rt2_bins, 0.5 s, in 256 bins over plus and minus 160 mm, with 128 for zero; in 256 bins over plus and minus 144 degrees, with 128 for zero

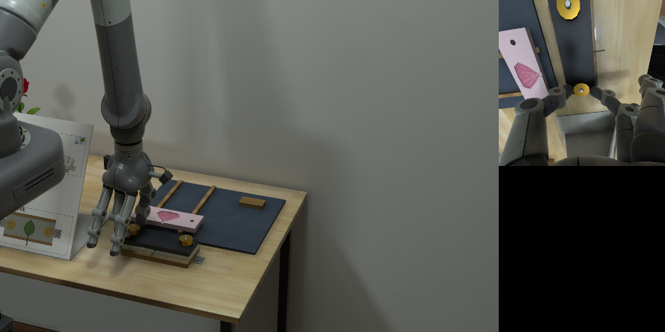R 429 -12 826, -1 0 -100, -100 0 1, 31, tips 0 -29 176, 30 105 171, 0 25 178, -30 105 171. Camera -827 -979 1801, 78 42 -47, 48 -88 2

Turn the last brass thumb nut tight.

0 128 127 127 128 128 175 203 128 130 128 128 142 117 128 127 128 128 143 117
